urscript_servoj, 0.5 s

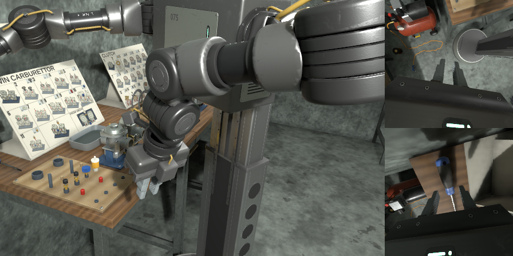R joints 86 27 -128 48 -68 19 -4, 587 -453 912, -16 -15 -98, -86 -47 21, 48. L joints 102 48 -114 136 -54 -3 85, 378 204 1048, 0 -34 -94, -100 0 0, 20. Torso joints 853. Base. Camera 667 672 1428, -59 -70 -40, -78 62 6
servoj([1.4969, 0.4736, -2.2420, 0.8306, -1.1954, 0.3345, -0.0785]) # right
rq_move(144) # right
servoj([1.7830, 0.8356, -1.9873, 2.3787, -0.9439, -0.0599, 1.4767]) # left
rq_move(209) # left
set_torso([0.853])
set_base([0.000, 0.000, 0.0000])

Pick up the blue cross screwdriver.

servoj([1.4099, 0.4552, -2.2486, 0.7506, -1.1316, 0.3389, -0.0894]) # right
set_base([0.000, 0.000, 0.0002])
